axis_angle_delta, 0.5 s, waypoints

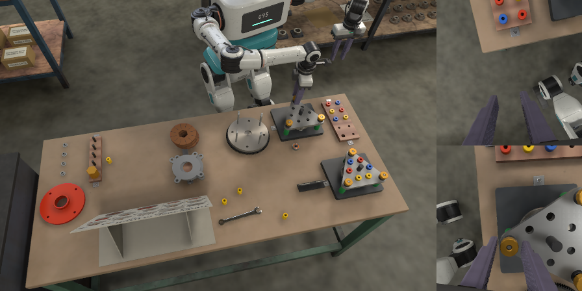R 447 23 106, 0 0 -100, 89 -45 0, 40. L 360 300 163, 0 0 -100, -33 -95 0, 37. Base. Camera 1119 -705 1157, -48 24 -84, 45 89 0

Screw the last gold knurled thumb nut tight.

right position: 0.0 0.0 0.0; rotation: 0.00 0.01 -1.00 2.1; gripper: 0.0
left position: 0.0 0.0 0.0
base: 0.0 0.0 0.0
